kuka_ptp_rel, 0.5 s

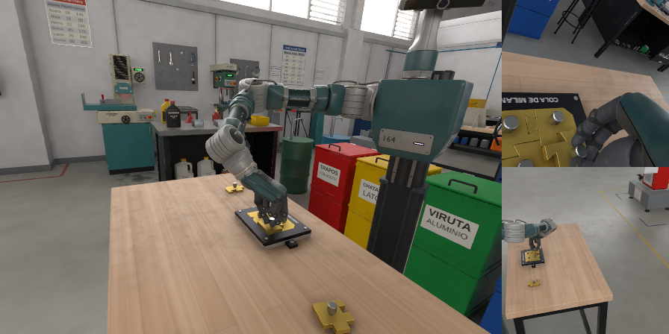R joints 93 47 -111 87 -44 73 83, 480 -142 46, -5 4 -100, -54 84 6, 4, tips 16 38 124, 25 60 125, 6 53 125, -10 43 56, -22 42 51. Torso joints 692. Base. Camera 907 217 362, -66 -68 -31, -73 69 4

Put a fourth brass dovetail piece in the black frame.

PTP_REL {A1 -0.23, A2 0.13, A3 -0.08, A4 0.29, A5 -0.18, A6 -0.34, A7 -0.03}
GRIP(0.0)
